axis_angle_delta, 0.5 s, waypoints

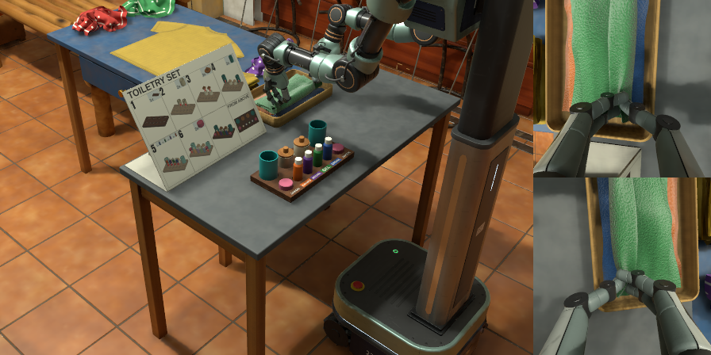R 539 -96 68, 14 30 -95, 99 0 14, 0, tips 0 -4 142, 12 0 142, -12 11 145. L 541 100 63, 14 -29 -95, -99 0 -15, 0, tips 0 6 143, 12 1 143, -12 -8 146. Base. Camera -657 1479 1117, 54 -59 -60, -74 -67 1

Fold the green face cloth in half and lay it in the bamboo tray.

right position: -0.3 0.0 -0.4; thumb: 0.0 1.4 -0.8; index: 0.0 -0.6 -0.3; middle: 0.0 -1.4 -0.5
left position: -0.3 0.0 -0.4; thumb: 0.0 -1.6 -0.9; index: 0.0 0.5 -0.3; middle: 0.0 1.7 -0.7
base: 0.0 0.0 0.0
